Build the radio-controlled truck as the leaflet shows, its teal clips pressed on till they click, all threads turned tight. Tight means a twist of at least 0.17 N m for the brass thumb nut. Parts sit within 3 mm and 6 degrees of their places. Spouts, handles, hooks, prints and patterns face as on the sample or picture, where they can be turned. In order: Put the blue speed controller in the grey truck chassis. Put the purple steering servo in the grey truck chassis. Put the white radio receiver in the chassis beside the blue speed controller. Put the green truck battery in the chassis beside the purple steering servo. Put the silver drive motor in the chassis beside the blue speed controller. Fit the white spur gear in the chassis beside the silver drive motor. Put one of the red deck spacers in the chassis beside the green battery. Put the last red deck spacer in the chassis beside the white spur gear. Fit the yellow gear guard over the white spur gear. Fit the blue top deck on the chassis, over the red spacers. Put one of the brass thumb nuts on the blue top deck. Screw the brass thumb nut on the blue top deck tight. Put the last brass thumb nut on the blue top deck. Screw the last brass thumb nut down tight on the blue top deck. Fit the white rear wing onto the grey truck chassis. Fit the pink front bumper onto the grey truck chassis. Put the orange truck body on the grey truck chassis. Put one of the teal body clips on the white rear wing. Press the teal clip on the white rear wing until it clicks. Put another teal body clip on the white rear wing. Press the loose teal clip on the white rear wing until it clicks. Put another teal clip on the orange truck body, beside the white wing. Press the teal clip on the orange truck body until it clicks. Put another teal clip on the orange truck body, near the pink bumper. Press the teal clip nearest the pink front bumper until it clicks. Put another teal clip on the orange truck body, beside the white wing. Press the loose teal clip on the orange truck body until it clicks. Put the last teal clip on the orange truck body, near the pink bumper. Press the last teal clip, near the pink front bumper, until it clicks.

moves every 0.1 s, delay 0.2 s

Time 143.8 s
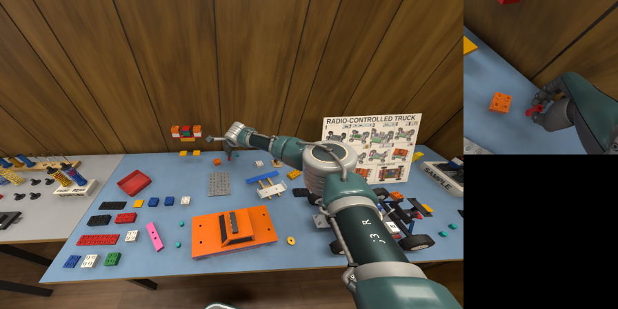C542 R497629398499600504484496599008t515533625i525555626m507558625r490540566l479539559e552561308

Rt502515496i499497498m499498498r500500497l501500497
Rt502513496i499496498m500497498l501501497
R499498499t502510497i498494498m500495498r500500497l501501498
R499492499i498493497r500500497l501500498e499495500
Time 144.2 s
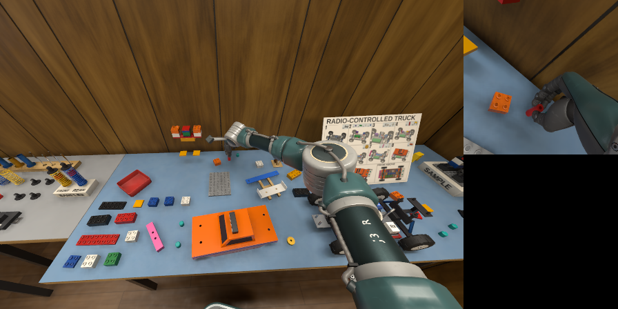C542 R497629398499600504484496599006t515536624i524555626m506558625r490540564l479539557e552561308

R499485499t501509497l500500498e501490499
R500481499r500500497l500500498e501489500
R500482499
R500490499i499494498r500501497l500501498
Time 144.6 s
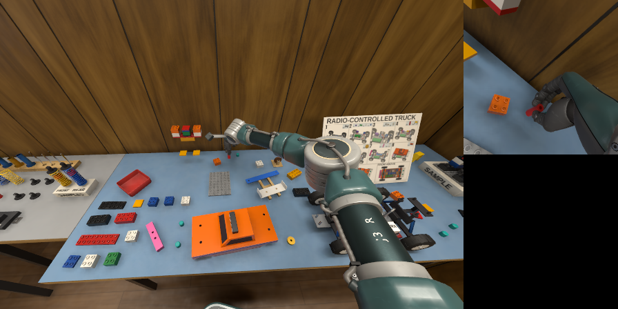C542 R497625398499600504484496599006t514536624i524554625m506558625r490540561l479540555e552558308

hold
R499499499
Rt502510497r499501498l500501498
R499499498
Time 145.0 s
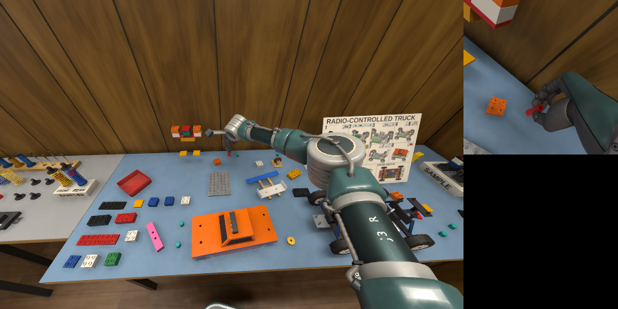C542 R497621398499600504484496599005t514536624i524554625m506558625r491541558l479541552e553556308

hold
R502496497
R505490495500499500500
R514485490
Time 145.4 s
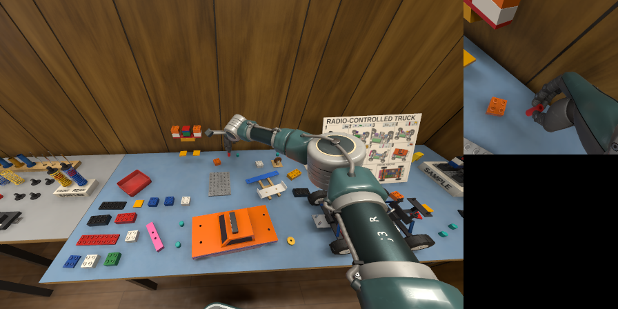C542 R497621398499600504484496599005t514536624i524554625m506558625r490542556l478542551e553555308

R525484483500498500500
R536486476500497500500
R543488472500496501500e551485482
R545491470500496501500
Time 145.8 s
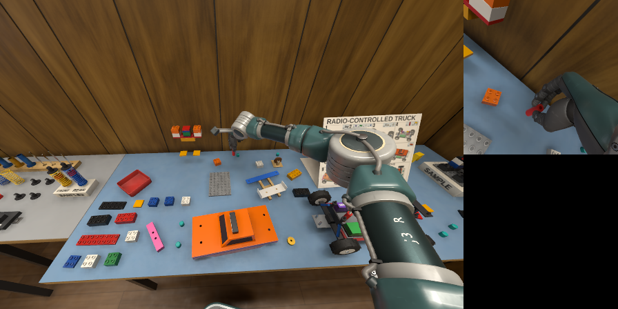C542 R505616393499600504482496598005t514536624i524554625m506558625r490542556l478542551e562552306

R545492470500496500500
R545493470500496500500
R545493471500496500500e543493469
R545493471499496500500
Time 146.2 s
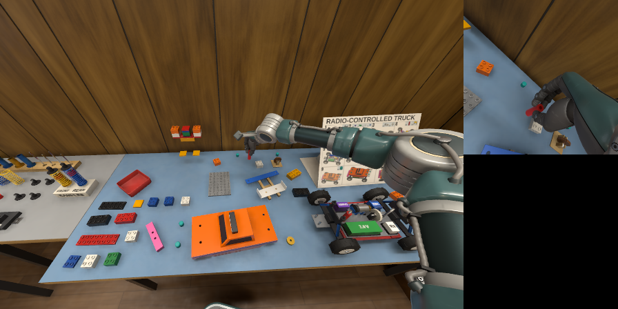C542 R523612381498600505476495597005t514536624i524554625m506558625r490542556l478542551e583546297

R544492470499496499500
R544492470500496500500
R544492471500496500500
R545493471500496500500e530499459
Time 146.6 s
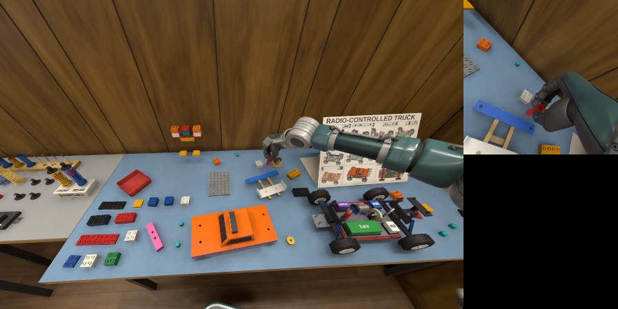C542 R542609369498600505471495595005t514536624i524554625m506558625r490542556l478542551e601544284

R544493471499495500500
R544492471500496500500
R544493470500496500500
R545492471500496499500
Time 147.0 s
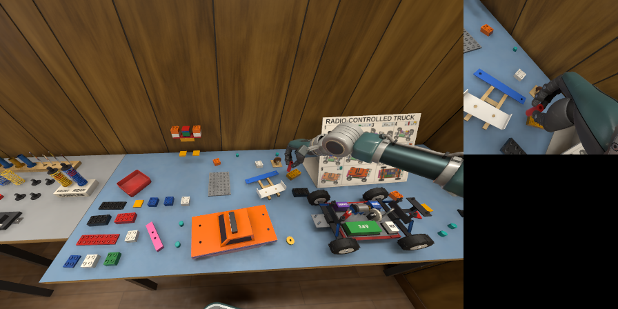C542 R562606358497600505465495593005t514536624i524554625m506558625r490542556l478542551e614544266

R544492471499496499500
R544492471499496500500
R544492471500496500500e509506461
R545493471500496500500e507505461
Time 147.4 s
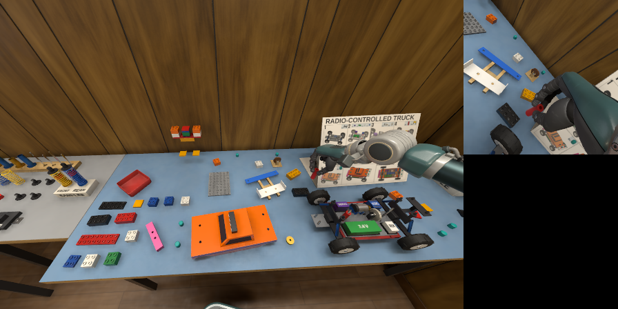C542 R581603346498600504460495591005t514536624i524554625m506558625r490542556l478542551e622547248

R545492471500496500500
R545492472500496500500
R545493472500496499500t503510497r500501500
R545493471500496499500
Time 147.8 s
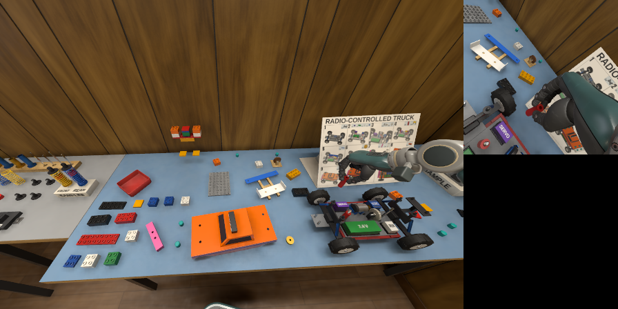C542 R600600334497600505455494589005t514536624i524554625m506558625r490542556l478542551e625550232

R544492471500496500500
R542494472499496500500
R539498475499496500500
R530504481500497499500
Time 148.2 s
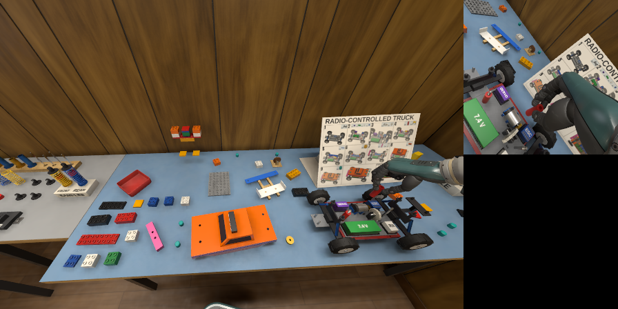C542 R619597323496600505450494586006t515535624i524554625m506558625r490542556l478542551e625553221

R517509488
R507509494
R502505497499500500500
Ri498493497
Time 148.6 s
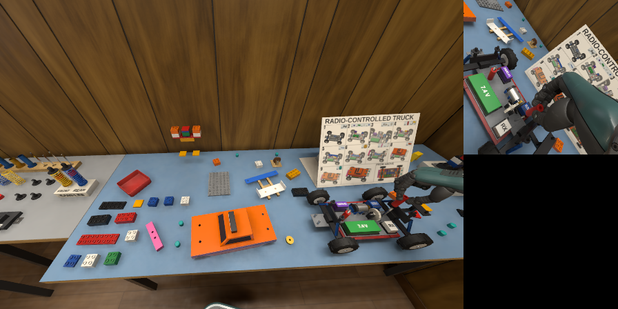C542 R630600316497600505447494585006t515535624i524554625m506558625r490542556l478542551e625554216

hold
hold
hold
hold
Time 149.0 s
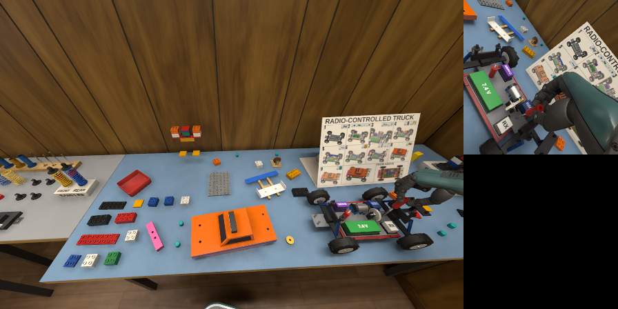C542 R631601315497600504447495585005t515535624i524554625m506558625r490542556l478542551e625555216

R497498500
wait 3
R499501499500500499500
R499503499500500498500
R499503499500500498500
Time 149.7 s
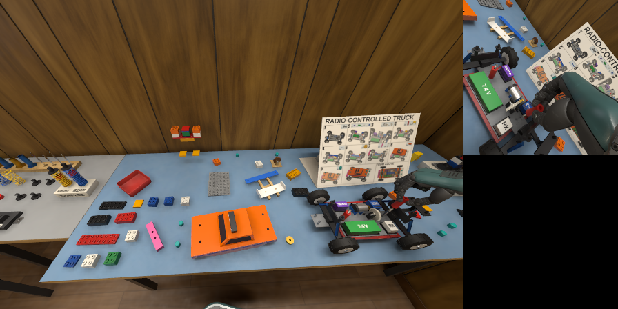C542 R630601316497600504447495585005t515535624i524554625m506558625r490542556l478542551e625554216

hold
R499499499
hold
hold
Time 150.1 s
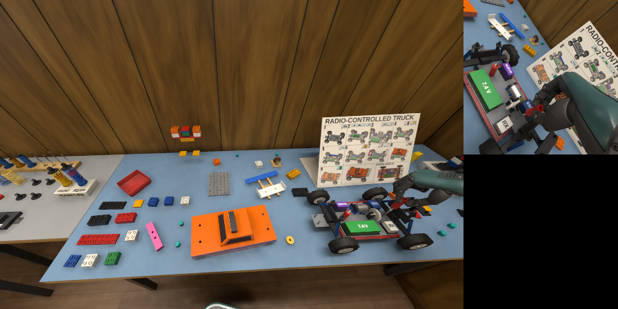C542 R630602315499600504447496585005t515535624i524554625m506558625r490542556l478542551e625555216

R499499499
R499499499500500499500
R499500499
R499501499
R499503499
R499505499
hold
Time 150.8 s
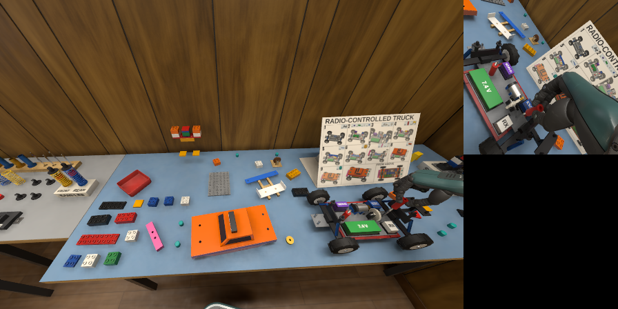C542 R631602315500600504447497584005t515535624i524554625m506558625r490542556l478542551e625555216

hold
R498499499
hold
R498500499
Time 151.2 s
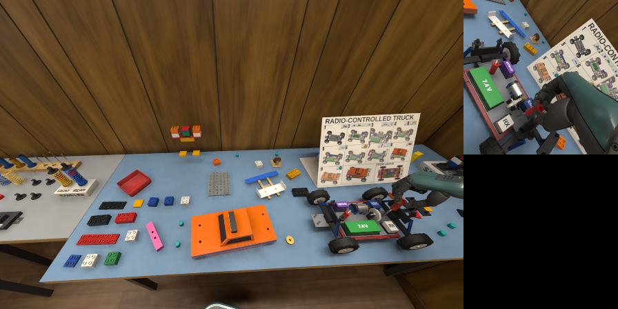C542 R631604315500600504447497585005t515535624i524554625m506558625r490542556l478542551e625555216

R499507499
R499515499t501510497
R498521500
R498524499
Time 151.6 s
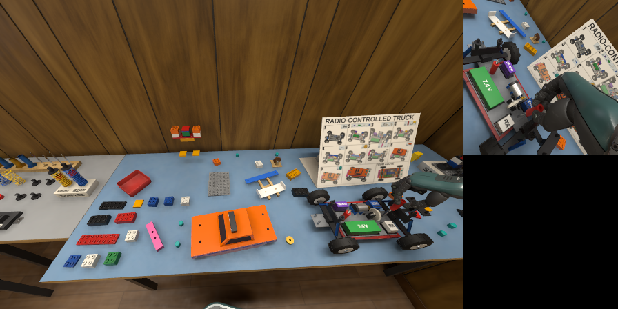C542 R631605315500600504447497584005t515535624i524554625m506558625r490542556l478542551e625555216

R498521499
R499516499501500499500
R499513499
R499510499
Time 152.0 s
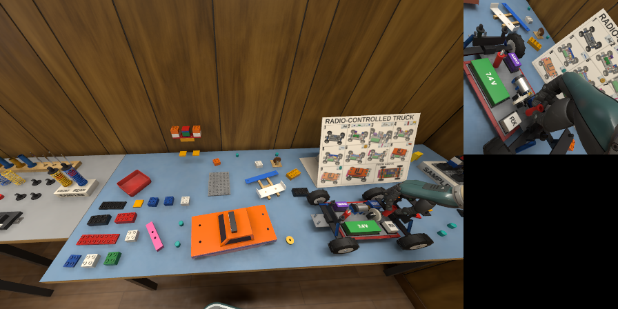C542 R631614315500600504447497585005t514535624i524554625m506558625r490542556l478542551e625556216

R498506499
hold
hold
R499499499
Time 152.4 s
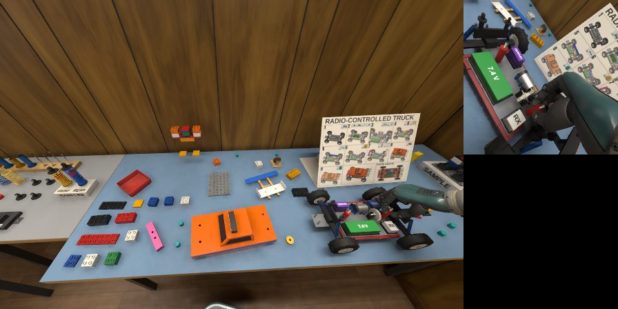C542 R631619315501600504446497584005t514535624i524554625m506558625r490542556l478542551e625556217

Rt502508498i498496499m500497499
Rt501503500i499499500m500499500
Rt500499500i500501500m500501500
Rt500499500m500501500
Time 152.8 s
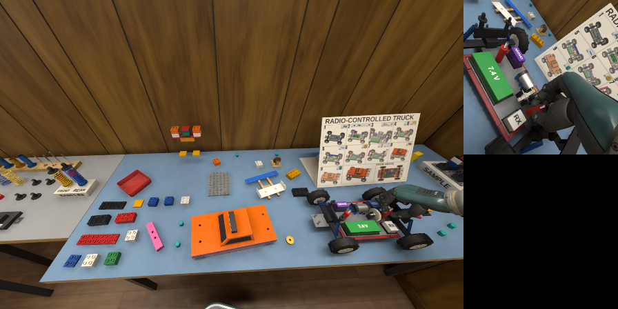C542 R631619315501600504446497584006t514535624i524554625m506558625r490542556l478542551e625556217

Rt500498499i500501499m500502499
Rt500498500i500502500m500503500
Rt500494500i500508500m500506500r500499501l500499501
Rt501489500i500515500m500511500r500497503
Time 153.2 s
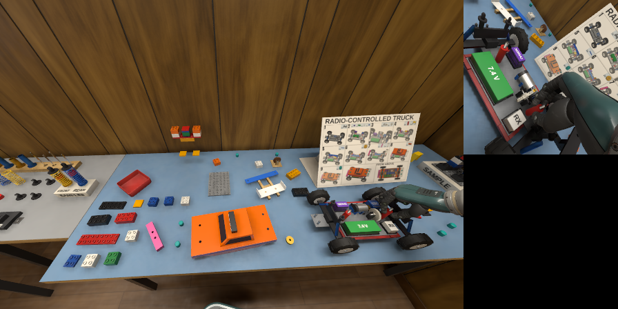C542 R631619315501600504446497584010t514533624i524556625m506560624r490542556l478542551e625556217

Rt501488500i500516500m500512500r500498506l501498505
Rt501492500l501499504
hold
Rr500500502l501498503
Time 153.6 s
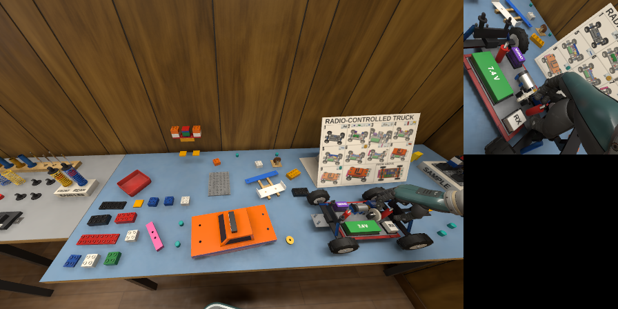C542 R631619315501600504446497584034t515522624i524571625m506572625r490540560l479540554e625556217

Rr500500502
Rr500500502l500499502
R499497499r500500502l500500501
R499491499r500500502
R499483500l500501501
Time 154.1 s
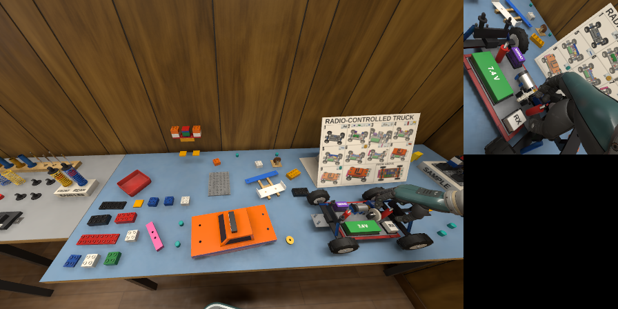C542 R631619315501600504446497584039t515520624i524574625m506574625r490540564l479538558e625556217

R499474500
R500468499l500501501
R510463496500502500500
R523462493499505500500
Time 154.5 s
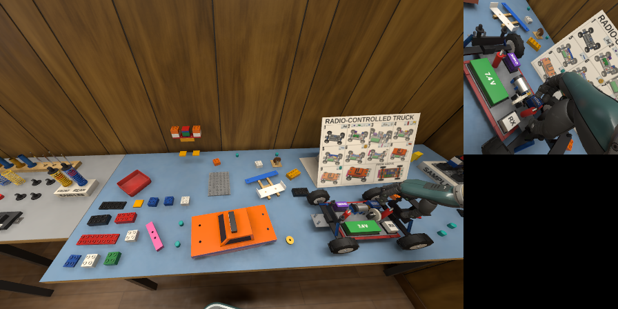C542 R631611315501600505447496584039t515520624i524574625m506574625r490540566l479539559e625556216

R534465490499508500500
R539469490499510500500
R542472489499511500500
R543475489498510500500
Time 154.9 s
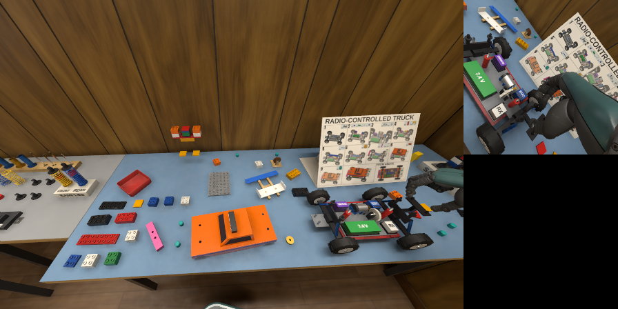C542 R642596312500600504454497589039t515520624i524574625m506574625r490540566l479539559e625555215

R544476488499510500500e501492514
R544477488499511500500e500490517
R540479489499510500500e500489518
R535482490499508500500
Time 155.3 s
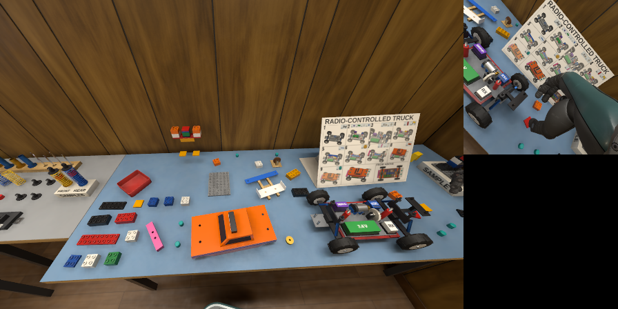C542 R660587308500600502468498595039t515520624i524574625m506574625r490540566l479539559e625553218

R526486493499506500500
R517490495499505499500
R508494497
hold
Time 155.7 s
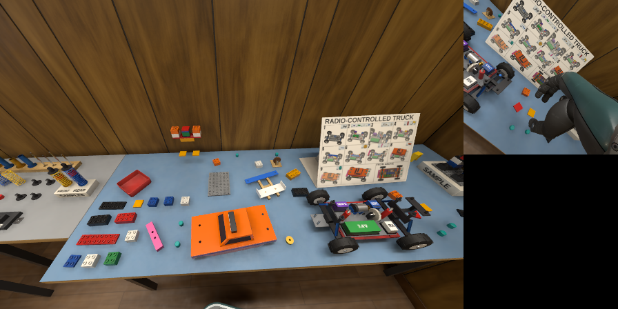C542 R674580305499600501478499598039t515520624i524574625m506574625r490540566l479539559e625549225

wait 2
Rt500499501i499502501m500499500
Rt500492502i498509502m499491496
Rt500481501i495520501m499476479
Rt500474499i493526499m500471460
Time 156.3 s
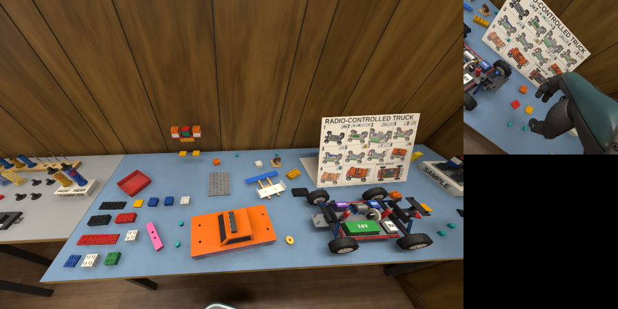C542 R676579304500600501480499598040t515520624i524574625m506574625r490540566l479539559e625548227

Rt500476497i494522497m501480460
Ri496512497m501494476
Rm501499490
Rm500500495
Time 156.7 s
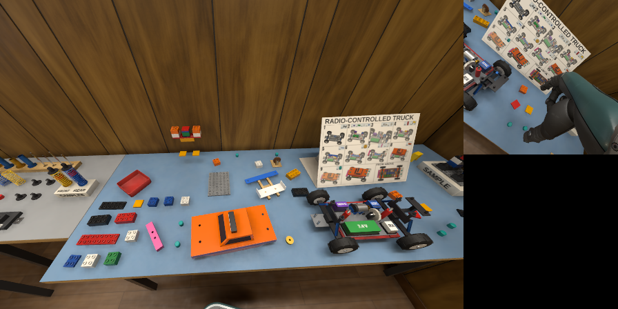C542 R676579304500600501480499598063t515494625i517602625m505544587r490540566l479539559e625548227

Rm500500495
hold
B500498501
B500495503
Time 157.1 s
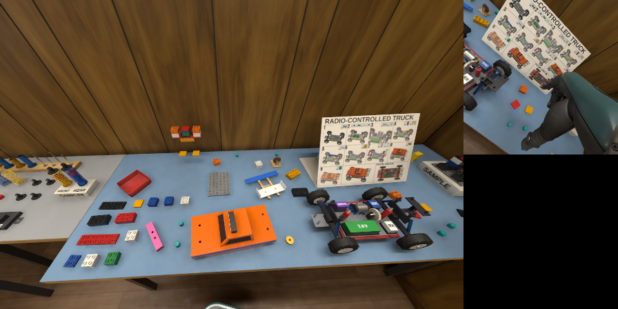C542 R676579304500600501480499598070t515488623i516603625m506543576r490540566l479539559e625548227

B501491506
B502487508
B502482511
B502478513
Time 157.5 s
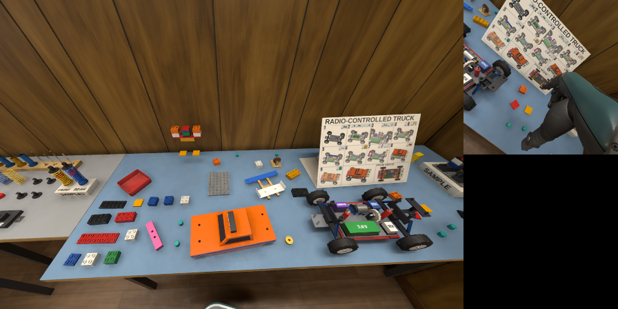C542 R676579304500600501480499598070t515488623i516603625m506543574r490540566l479539559e625548227

B503474516
B503471517
B504467520
B504464522
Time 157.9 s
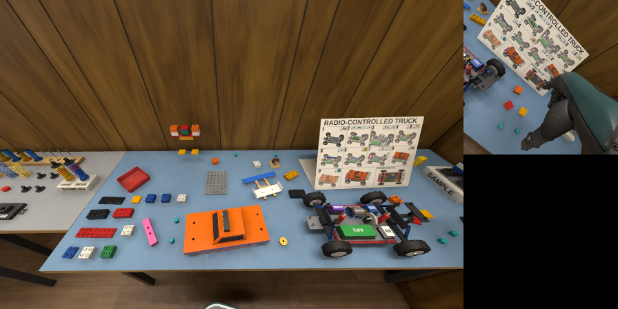C542 R676579304500600501480499598070t515488623i516603625m506543574r490540566l479539559e625548227

B505461524
B505459525
B505457527
B505455528
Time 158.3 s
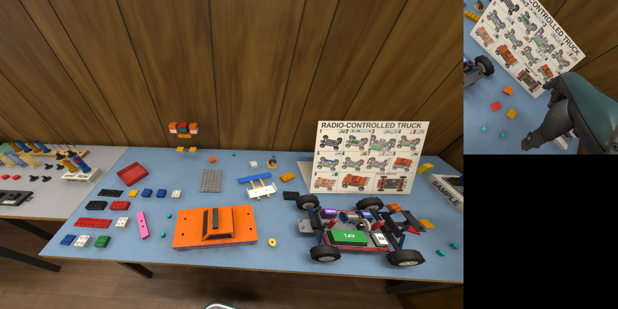C542 R676579304500600501480499598070t515488623i516603625m506543574r490540566l479539559e625548227

R498499499 B506454529
B506452529
B506452530
B506451530
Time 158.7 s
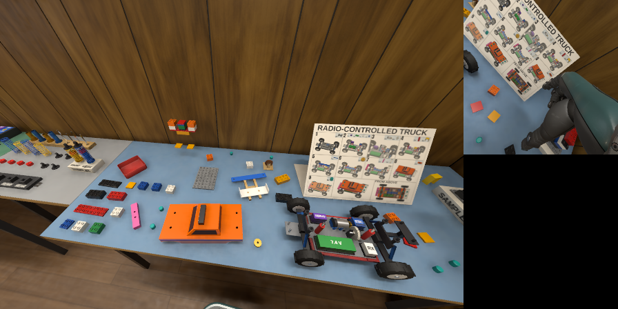C542 R676579304500600501480499598070t515488623i516603625m506543574r490540566l479539559e625548227

B506451530
B506451530
B506452530
B506454529
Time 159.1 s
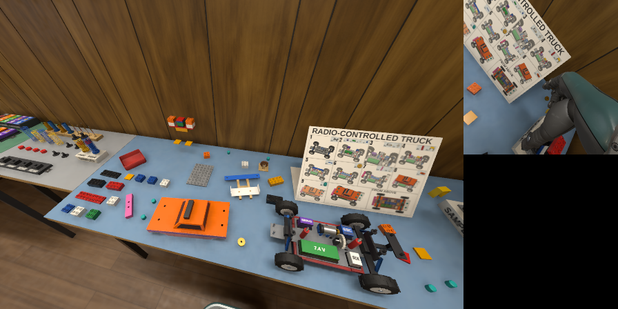C542 R676579304500600500480499598070t515488623i516603625m506543574r490540566l479539559e625548227

B505455527
B505457526
B505459525
B505462524
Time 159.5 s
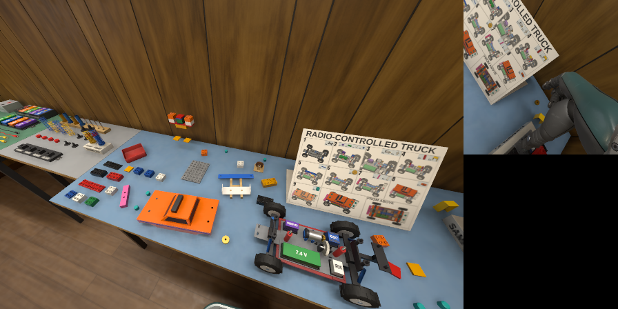C542 R675579304500600500480500598070t515488623i516603625m506543574r490540566l479539559e625548227

B504465522
B503468520
B503472517
B503475515
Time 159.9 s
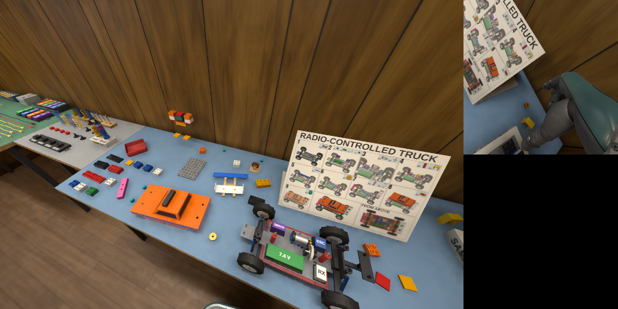C542 R675579304500600500480500598070t515488623i516603625m506543574r490540566l479539559e625548227

B502479513
B502483511
B501487508
B501492505
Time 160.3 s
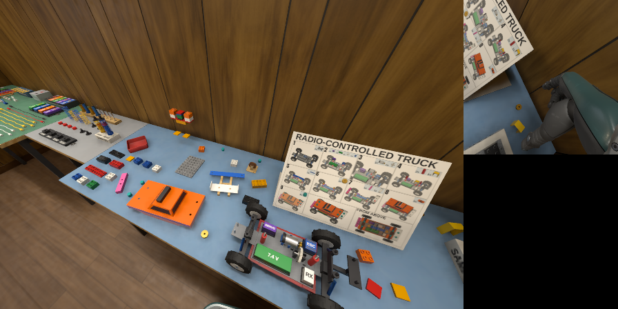C542 R675579304500600500480499598070t515488623i516603625m506543574r490540566l479539559e625548227

B500496502
hold
hold
hold
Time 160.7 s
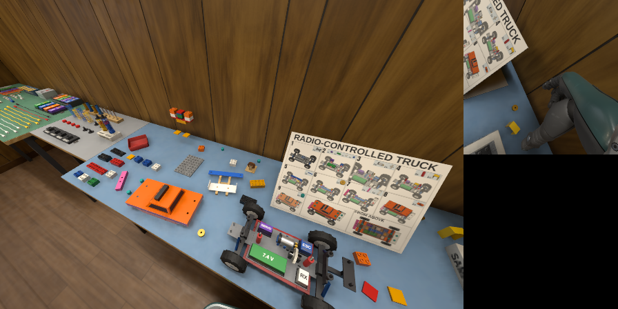C542 R675579304500600500480500598070t515488623i516603625m506543574r490540566l479539559e624548227

hold
hold
hold
hold
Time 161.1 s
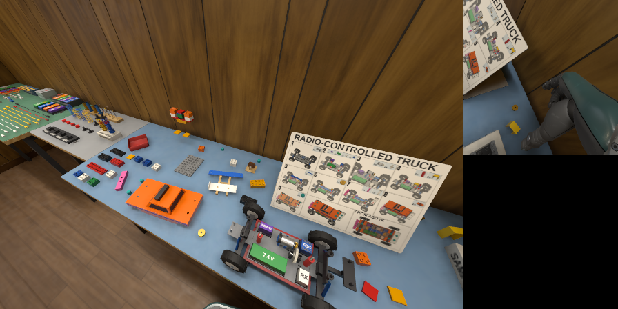C542 R676579304500600501480499598070t515488623i516603625m506543574r490540566l479539559e625548227

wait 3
R501506499501506500500t500505501i499499500
R503514499501512500500t500511502i499493501
R505525498502515500500t500516501i499489500
R505533498502516500500t500513500i500492499
R505542498502515500500t500510500i500495499
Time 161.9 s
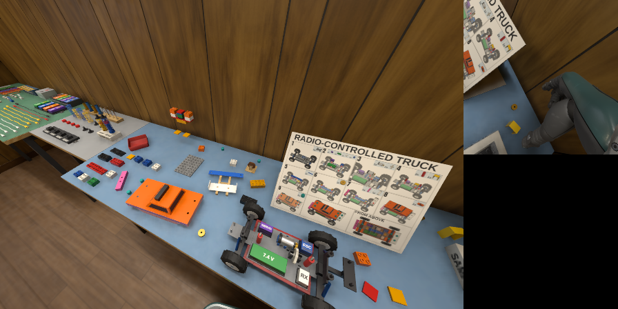C542 R677582304500600501488499599063t515493624i515599626m506543574r490540566l479539559e625550224

R504548499501512500500t500511500i500494499
R503551500501508500500t500514500i500488500
R502550500501506500500i500489500
R501545500t500498500i500493500
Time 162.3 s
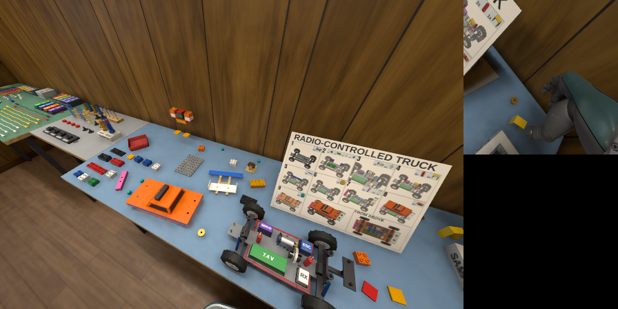C542 R680598304500600503508497600043t515508625i515589626m506543574r490540566l479539559e625554218

R501539500501502499500t501502500i501496500
R501529500t500499500i500498500
R500520499t500503500i500496500
R499509499t500501500i500498500
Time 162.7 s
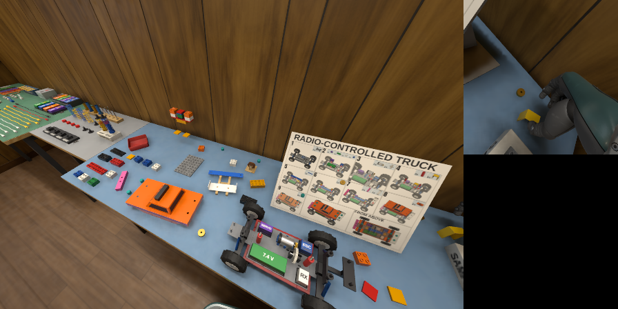C542 R681618305500600504514496599031t515515625i515578625m506543574r490540566l479539559e625556219

Rt500506499i500494499m500500499r500500499l500500499
Rt500501500i500499500m500500501r500500501l500500501
Rt500505499i500495499m500500499r500500499l501500500
Rt500499500i500501500m500500501r500500501
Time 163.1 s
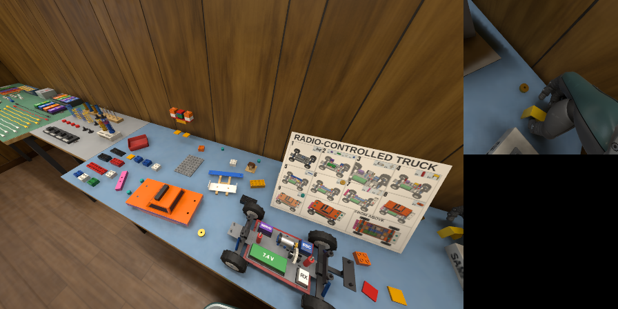C542 R682624305501600504515496599025t515518624i515574625m506543574r490540566l479539559e625557220

hold
hold
R497498499
hold
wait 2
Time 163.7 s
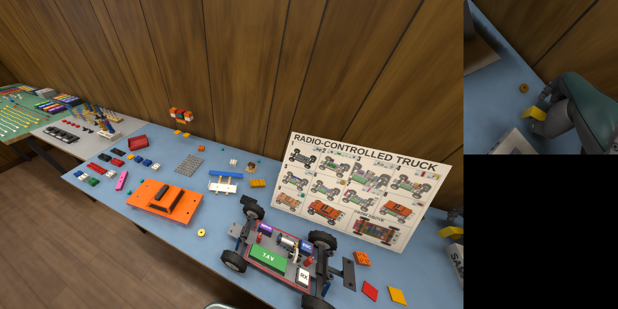C542 R682624305501600504515496599024t515520624i515573625m506543574r490540566l479539559e625557220

R498505499499500500500
R498511499499501500500
R498513499
R498511498
